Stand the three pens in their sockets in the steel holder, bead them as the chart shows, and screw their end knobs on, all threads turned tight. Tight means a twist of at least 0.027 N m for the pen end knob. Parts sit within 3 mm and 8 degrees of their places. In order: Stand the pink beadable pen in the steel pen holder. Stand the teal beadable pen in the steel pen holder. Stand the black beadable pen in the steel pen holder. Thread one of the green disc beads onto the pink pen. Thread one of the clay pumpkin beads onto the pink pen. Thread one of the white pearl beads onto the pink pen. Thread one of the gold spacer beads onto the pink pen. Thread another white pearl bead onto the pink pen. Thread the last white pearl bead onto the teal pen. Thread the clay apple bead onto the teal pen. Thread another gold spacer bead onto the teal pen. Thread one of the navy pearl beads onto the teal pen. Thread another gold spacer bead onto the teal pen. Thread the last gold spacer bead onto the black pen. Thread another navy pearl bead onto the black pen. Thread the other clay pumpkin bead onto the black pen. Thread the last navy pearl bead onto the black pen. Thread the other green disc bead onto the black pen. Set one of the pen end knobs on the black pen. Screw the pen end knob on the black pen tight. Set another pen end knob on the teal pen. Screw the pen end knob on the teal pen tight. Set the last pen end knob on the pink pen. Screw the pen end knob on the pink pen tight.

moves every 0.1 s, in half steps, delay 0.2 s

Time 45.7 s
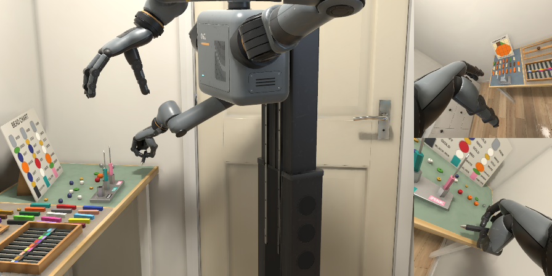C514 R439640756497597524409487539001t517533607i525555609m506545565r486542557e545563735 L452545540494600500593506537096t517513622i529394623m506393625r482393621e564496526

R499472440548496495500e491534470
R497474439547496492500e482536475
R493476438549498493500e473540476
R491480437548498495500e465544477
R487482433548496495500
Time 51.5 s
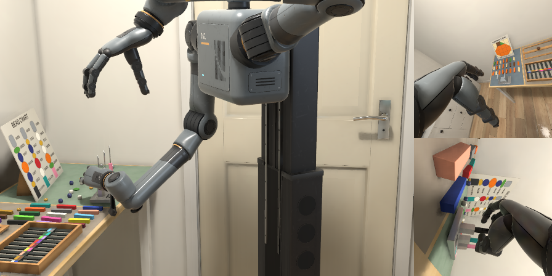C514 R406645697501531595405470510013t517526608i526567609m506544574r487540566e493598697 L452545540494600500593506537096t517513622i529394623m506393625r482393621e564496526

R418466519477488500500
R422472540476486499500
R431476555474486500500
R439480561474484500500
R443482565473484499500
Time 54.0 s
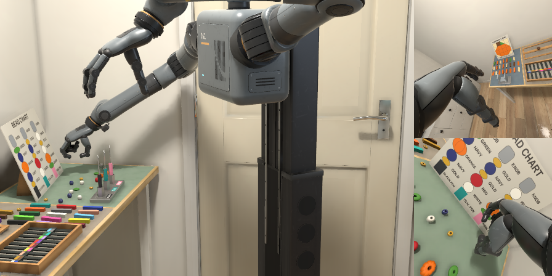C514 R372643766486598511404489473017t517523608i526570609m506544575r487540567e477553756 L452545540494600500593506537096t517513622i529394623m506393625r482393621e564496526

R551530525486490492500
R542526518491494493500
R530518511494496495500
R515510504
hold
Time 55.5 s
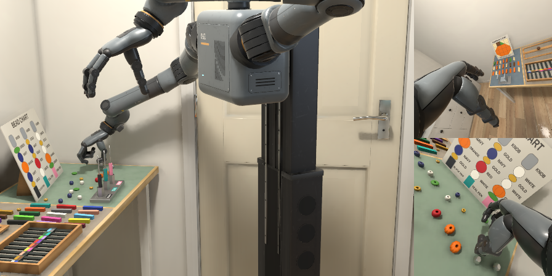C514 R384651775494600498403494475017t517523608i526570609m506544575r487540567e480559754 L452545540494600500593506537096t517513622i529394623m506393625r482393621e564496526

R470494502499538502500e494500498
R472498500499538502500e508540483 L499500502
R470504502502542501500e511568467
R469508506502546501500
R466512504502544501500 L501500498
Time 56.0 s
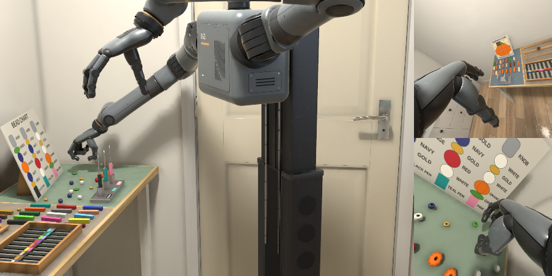C514 R376648775494600499401494513017t517523608i526570609m506544575r487540567e478557754 L452545540494600500593506537096t517513622i529394623m506393625r482393621e564496526

R469516504502538501500
R478518503502528501500
R488514503500518500500
hold
L502500501
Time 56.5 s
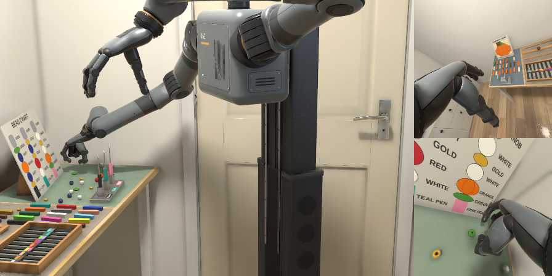C514 R368651776493600502412493547017t517523608i526570609m506544575r487540567e473572742 L452545540494600500593506537096t517513622i529394623m506393625r482393621e564496526

R502500501
L500500500
R500508497
R499522494
R498532493501500498500
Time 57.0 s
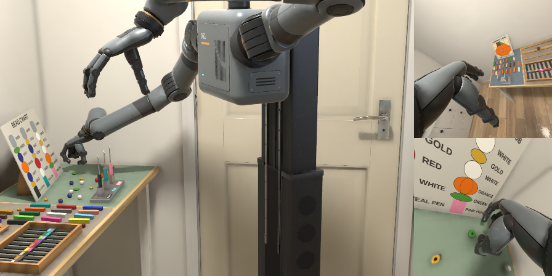C514 R367652777493600502414493550017t517523608i526570609m506544575r487540567e472573741 L452545540494600500593506537096t517513622i529394623m506393625r482393621e564496526

R497534495
R498530496
R498524499
R500516500
R500508500
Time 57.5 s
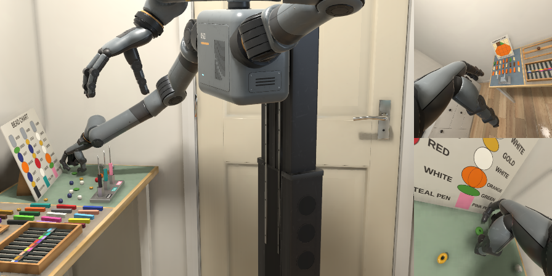C514 R367660775494600502414494550017t517523608i526570609m506544575r487540567e467575736 L452545540494600500593506537096t517513622i529394623m506393625r482393621e564496526

R502504501
hold
hold
Rt500505500i500495499 L500500500
hold
Ri500495500
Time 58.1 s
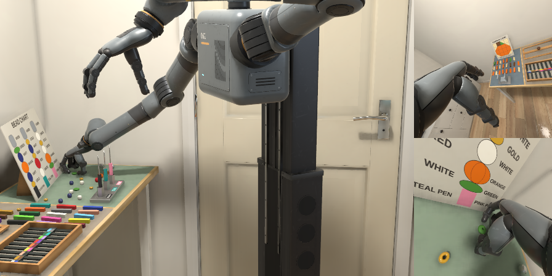C514 R367662775494600502414494550017t517523607i526570609m506544575r487540567e466576734 L452545540494600500593506537096t517513622i529394623m506393625r482393621e564496526

Ri500495500
Ri500495500
Rt500501500i500495500
Rt500502500i500495500
Rt500499500i500499500
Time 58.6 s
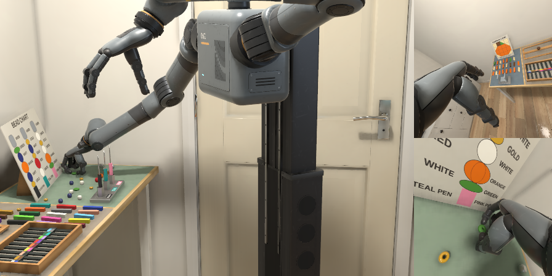C514 R367662775494600502414494550008t517528607i525562609m506544575r487540567e466576734 L452545540494600500593506537096t517513622i529394623m506393625r482393621e564496526

Rt500502499i500498498m500500498r500500499
R500502500t501503499i500498498m500500497r500500497
Rt501505499i500497499
Ri500496499m500500497r500500497
Rm500500497r500500497
Rm500500497r500500497
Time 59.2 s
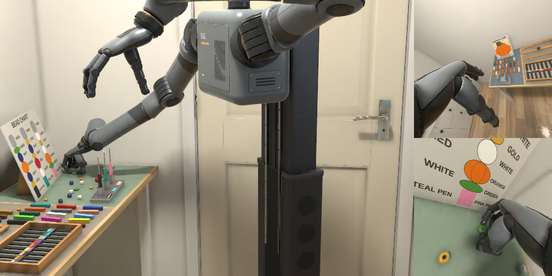C514 R367662775494600502414494550007t517529607i525560609m506544572r487540564e466576734 L452545540494600500593506537096t517513622i529394623m506393625r482393621e564496526

Rm500500497r500500497
R500496500
R500486500m500500497r500501498
R504468498
R509448492
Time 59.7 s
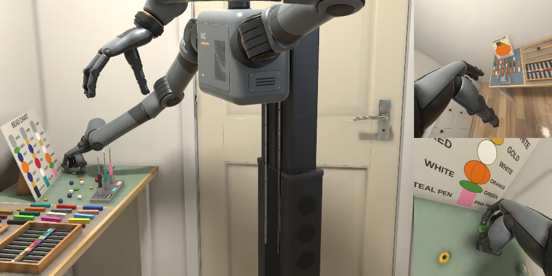C514 R367662775494600502414494550006t517529607i525560609m506544568r487540560e466576734 L452545540494600500593506537096t517513622i529394623m506393625r482393621e564496526

R520432485
R531420476
R540418466e573472550
R544420458500500500500e570468543 L500500500
R549426452
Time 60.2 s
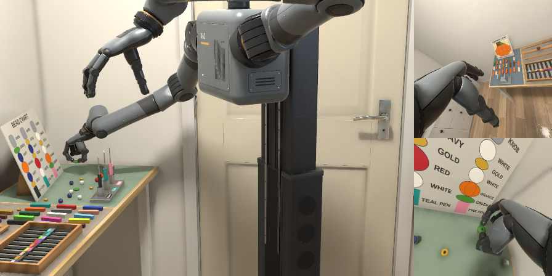C514 R371647772494600503414493550006t517529608i525560609m506544566r487541559e480572744 L452545540494600500593506537096t517513622i529394623m506393625r482393621e564496526

R553432450
R558440446
R563448443
R567456441
R571466436
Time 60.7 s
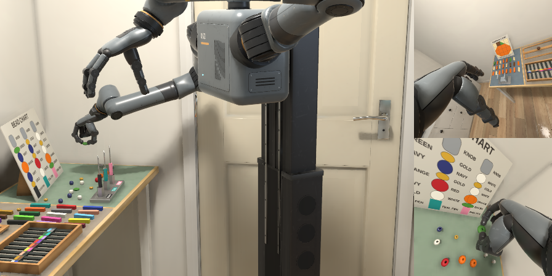C514 R385627759493600503414493550006t517529608i525560609m506544566r487541559e499566752 L452545540494600500593506537096t517513622i529394623m506393625r482393621e564496526

R570478438e558490498
R567488441e553492494
R557496448e546496491
R541500461
R524502476 L500500500
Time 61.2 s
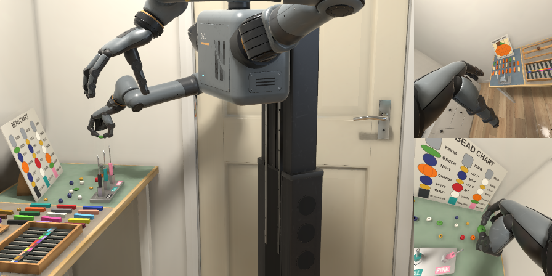C514 R404618742493600503414492550006t517529608i525560609m506544566r487541559e516563752 L452545540494600500593506537096t517513622i529394623m506393625r482393621e564496526

hold
hold
hold
hold
R502510494
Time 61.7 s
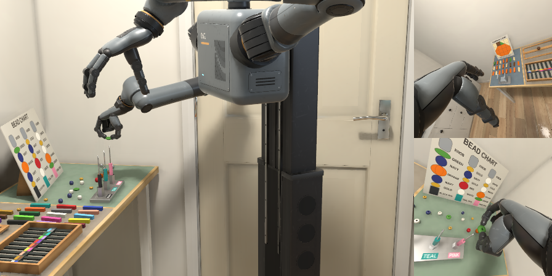C514 R410618736494600503414493550006t517529608i525560609m506544566r487541559e520563750 L452545540494600500593506537096t517513622i529394623m506393625r482393621e564496526

R503518490
R502520491
R500520497
R498516503
R499510504
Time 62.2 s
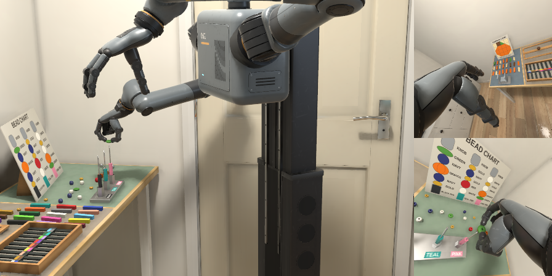C514 R410621735494600503414493550006t517529608i525560609m506544566r487541559e520565749 L452545540494600500593506537096t517513622i529394623m506393625r482393621e564496526

R500510503
R502514501
R501524498
R503534500
R502544501
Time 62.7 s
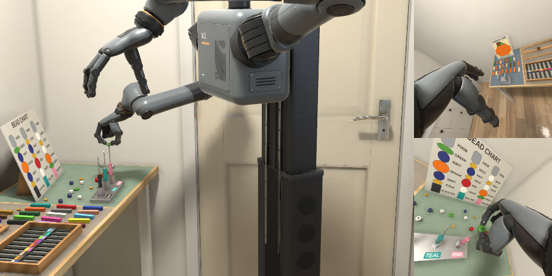C514 R409623735493600503414493550006t517529607i525560609m506544566r487541559e520566749 L453545540494600500593506537096t517513622i529394623m506393625r482393621e564496526

R500544500e498512493
R501546498e496512492
R501544498
R501534498
R500520500
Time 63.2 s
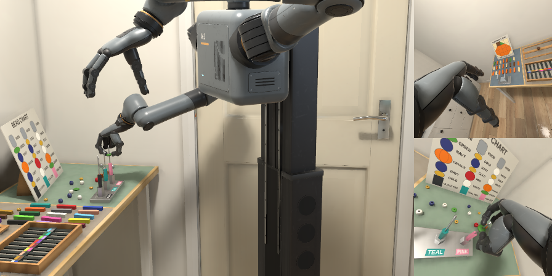C514 R410635735494600503414493550006t517530607i525560609m506544566r487541559e519569746 L452545540494600500593506537096t517513622i529394623m506393625r482393621e564496526

R500510500
hold
hold
hold
Rt500501500i500498499
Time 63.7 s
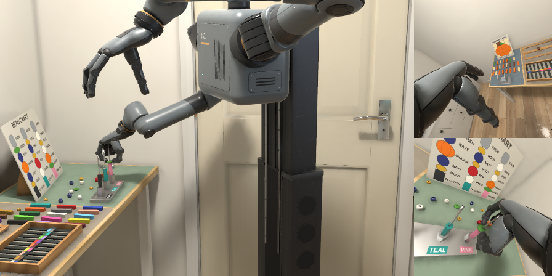C514 R410640735494600503414493550006t517530607i525560609m506544566r487541559e519571744 L452545540494600500593506537096t517513622i529394623m506393625r482393621e564496526

Rt500500499i500499500
Rt500499500i500501500
Rt500498500i500502500
Rt500497500i500503499
Rt500497500i500503500
Rt500496500i501506500m500500504r500499503
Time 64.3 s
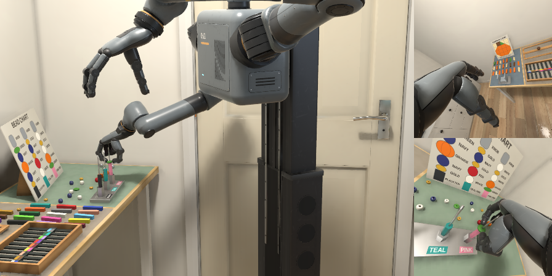C514 R410640735494600503414493550008t517528607i525562609m506544566r487541559e519571744 L452545540494600500593506537096t517513622i529394623m506393625r482393621e564496526

Rt500498501m500500506r500499505
Rm500500506r500499506
Rm500500505r500500505
R500486500
R500462500m500500502
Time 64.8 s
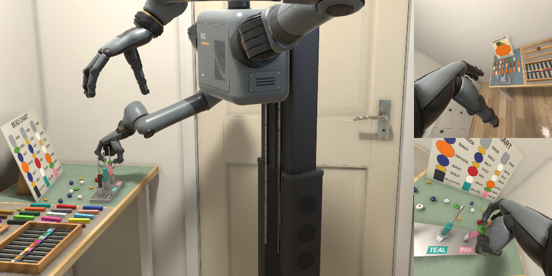C514 R410640735494600503414493550015t517524608i526568609m506544572r487540564e519571744 L452545540494600500593506537096t517513622i529394623m506393625r482393621e564496526

R500442500
R500430500e503472522
R494434511500498500500t500498500i500502500e497468526
R481450531500492500500e490466528
R470480550500488500500e484468526
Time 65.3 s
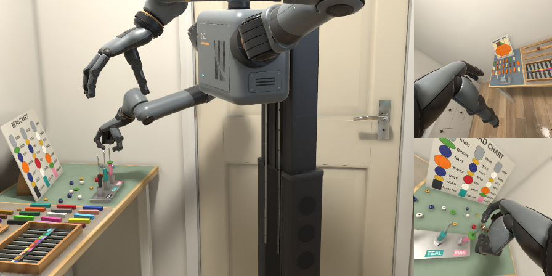C514 R410628735494600503414493550015t517524608i526568609m506543574r487540566e520567748 L452545540494600500593506537096t517513622i529394623m506393625r482393621e564496526

R463512565500484500500
R462540570500480500500
R464554568500480500500
R468566556500480500500
R473574547500478500500
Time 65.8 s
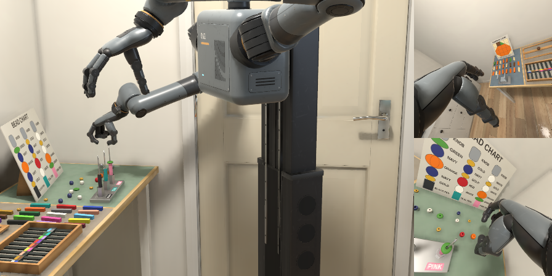C514 R401628751494600502407494537018t517523608i526570609m506544574r487540566e515560754 L452545540494600500593506537096t517513622i529394623m506393625r482393621e564496526

R477576538500480500500
R484574530500484503500
R488564521500488503500
R494546513 L500500500
R498526506500496500500 L501500498
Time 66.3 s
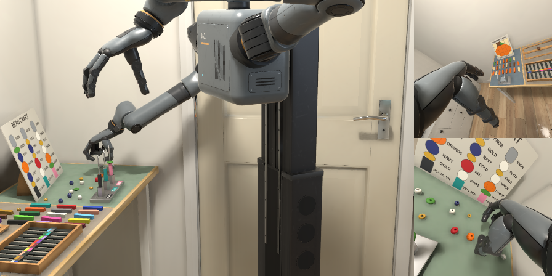C514 R395647762494600500402494520018t517523608i526570609m506544574r487540566e503561755 L452545540494600500593506537096t517513622i529394623m506393625r482393621e564496526

R502510501500498500500
R500500500
hold
hold
R501516496
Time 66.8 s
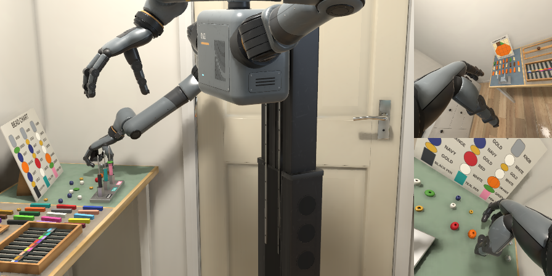C514 R394652763493600500402493517018t517523608i526570609m506544574r487540566e500563754 L452545540494600500593506537096t517513622i529394623m506393625r482393621e564496526

R501532493
R501536493
R501532493
R502526497
R501520498
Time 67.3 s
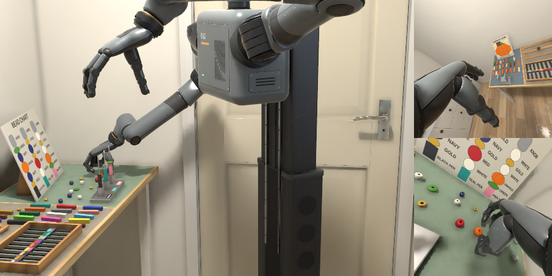C514 R394659762494600500402494517018t517523608i526570609m506544574r487540566e499567751 L452545540494600500593506537096t517513622i529394623m506393625r482393621e564496526

R500512500
R500506500
R500504500
hold
Rt500505500i499494499
